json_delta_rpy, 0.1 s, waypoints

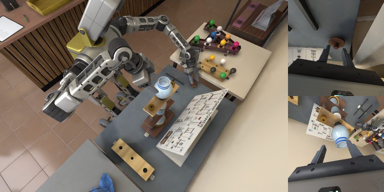R 457 -162 1216, 43 26 -86, -52 86 0, 66. L 607 266 765, 48 -32 -82, 56 83 0, 38. Base. Camera 586 -487 1729, -23 43 -87, 90 44 -2

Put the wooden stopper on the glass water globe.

{"right": {"position": {"x": -18.7, "y": -48.0, "z": -10.6}, "rotation": {"roll": -0.4, "pitch": 0.3, "yaw": -0.2}}, "left": {"position": {"x": 2.5, "y": -2.9, "z": -9.7}, "rotation": {"roll": 0.0, "pitch": -0.1, "yaw": 0.0}, "grip": 0.32}}
